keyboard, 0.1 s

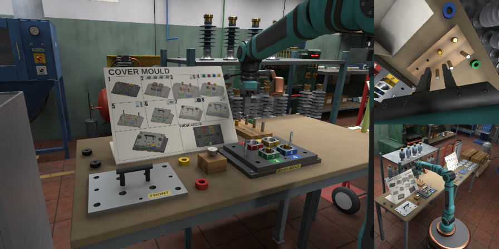R 239 222 914, 0 100 0, 6 0 100, 27. Base. Camera 315, 0 30 95, 100 -1 0

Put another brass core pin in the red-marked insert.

> a6 f5 w3 e1
